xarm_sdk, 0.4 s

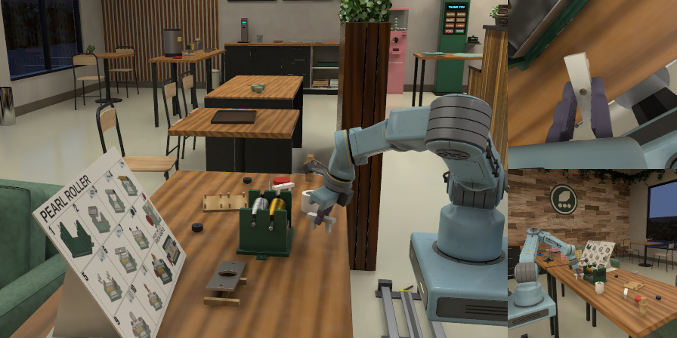R 412 42 71, 30 -16 -94, -48 -88 0, 17. Base. Camera 399 1298 547, 14 -95 -27, -99 -14 0
arm.set_servo_cartesian([412.4, 42.3, 70.9, 179.9, -19.7, -28.7])
arm.set_gripper_position(197)
base.move(0.0, 0.0, 0.0)

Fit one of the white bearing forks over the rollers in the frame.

arm.set_servo_cartesian([424.4, 46.8, 172.1, 180.0, -19.7, -20.4])
arm.set_gripper_position(3)
